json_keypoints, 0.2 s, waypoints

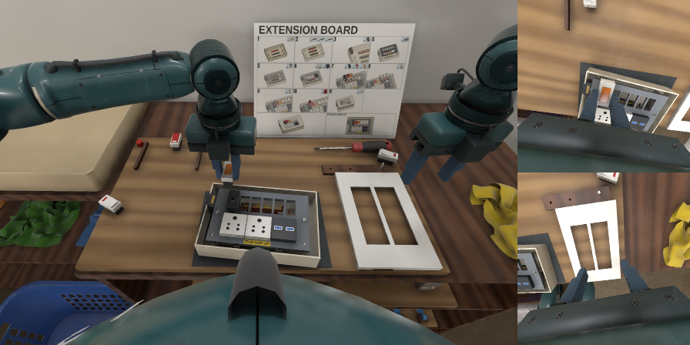R 399 -300 163, 0 -1 -100, 9 -100 1, 60. L 436 59 130, 0 0 -100, -8 -100 0, 22. Base. Head 0 49. Camera 108 0 504, 66 0 -75, 0 -100 0
{"right": {"points": [399.7, -299.2, 283.1, 395.9, -260.2, 162.8, 402.9, -339.9, 163.4]}, "left": {"points": [436.2, 59.5, 250.3, 434.1, 38.6, 130.3, 437.6, 80.2, 130.2]}, "base": [0.0, 0.0, 0.000], "head": [-0.004, 0.851]}

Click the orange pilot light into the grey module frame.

{"right": {"points": [399.3, -299.4, 282.1, 395.5, -260.5, 161.8, 402.3, -340.2, 162.4]}, "left": {"points": [406.2, 19.8, 248.2, 404.5, 9.5, 128.2, 406.6, 29.7, 128.2]}, "base": [0.0, -0.1, 0.000], "head": [-0.005, 0.851]}
